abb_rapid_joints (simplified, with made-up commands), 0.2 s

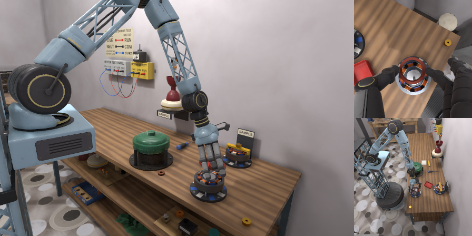R joints -10 43 -25 124 -9 -1 143, 644 -183 142, 25 -31 -92, -77 -64 0, 65, tips 0 -47 176, 30 94 176, 0 41 178, -30 95 176. Torso joints 632. Base. Camera 13 -741 583, 57 77 -29, 81 -59 3
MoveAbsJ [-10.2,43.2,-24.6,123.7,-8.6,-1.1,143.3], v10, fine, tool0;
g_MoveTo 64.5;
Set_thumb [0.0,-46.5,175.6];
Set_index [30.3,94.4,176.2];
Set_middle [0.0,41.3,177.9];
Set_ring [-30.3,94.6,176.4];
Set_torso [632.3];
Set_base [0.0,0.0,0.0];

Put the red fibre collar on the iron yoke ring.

MoveAbsJ [-14.4,46.5,-26.6,125.8,-4.5,-3.7,145.8], v200, fine, tool0;
g_MoveTo 50.1;
Set_thumb [0.0,-37.9,174.5];
Set_index [30.3,94.3,176.2];
Set_middle [0.0,28.9,175.7];
Set_ring [-30.3,94.2,176.6];
